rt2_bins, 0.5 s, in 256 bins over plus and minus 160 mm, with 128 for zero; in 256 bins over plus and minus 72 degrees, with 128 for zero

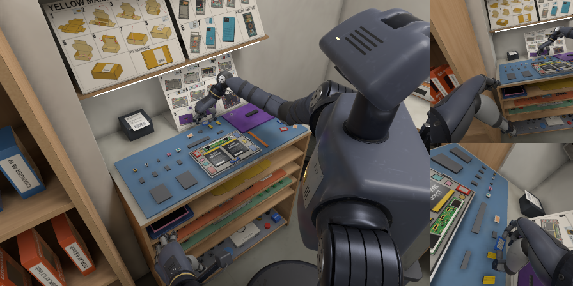R 525 -516 40, 0 -1 -100, 85 53 -1, 18, tips 17 24 107, 17 68 108, 6 45 63, -10 42 57, -22 41 51. L 391 144 145, -4 -56 -83, -84 46 -27, 96, tips 15 12 123, 21 -106 124, 4 -106 125, -13 -107 122, -28 -104 102. Camera 219 468 817, 20 -73 -66, -97 -23 -4

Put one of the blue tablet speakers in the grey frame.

0 71 140 132 128 127 66 249 128 128 128 128 128 128 128 128 128 128 128 128 128 128 128 128 128 128 128 128 128 0 128 128 128 128 128 128 128 128 128 128 128 128 128 128 128
